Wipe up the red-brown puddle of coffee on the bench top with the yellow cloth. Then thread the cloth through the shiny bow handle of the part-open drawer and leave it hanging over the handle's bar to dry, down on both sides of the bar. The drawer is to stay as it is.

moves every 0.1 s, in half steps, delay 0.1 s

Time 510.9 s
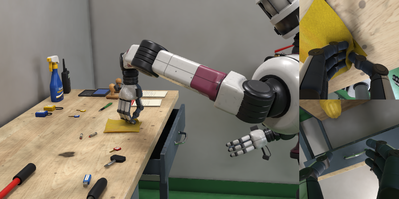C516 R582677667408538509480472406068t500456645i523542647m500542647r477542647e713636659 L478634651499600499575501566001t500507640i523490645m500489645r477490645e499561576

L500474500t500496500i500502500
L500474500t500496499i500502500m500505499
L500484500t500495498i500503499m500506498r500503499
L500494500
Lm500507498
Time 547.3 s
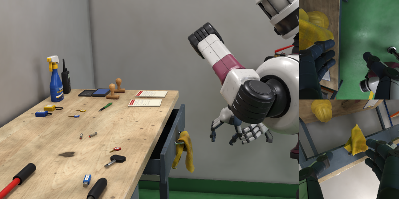C516 R596676698411538473516471406068t500457645i523542647m500542647r477542647e688591687 L571664663473594520593531482059t500539645i523463647m500463646r477463647e547553611

hold
hold
hold
hold
hold
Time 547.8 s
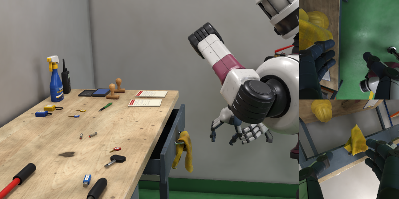C516 R596676698411538473516471406068t500457645i523542647m500542647r477542647e688591687 L571664663473594520593531482059t500539645i523463647m500463646r477463647e547554611

hold
hold
hold
hold
hold
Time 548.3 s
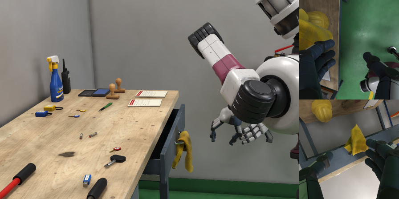C516 R596676698411538473516471406068t500457645i523542647m500542647r477542647e688591687 L571664663473594520593531482059t500539645i523463647m500463646r477463647e547554611

done
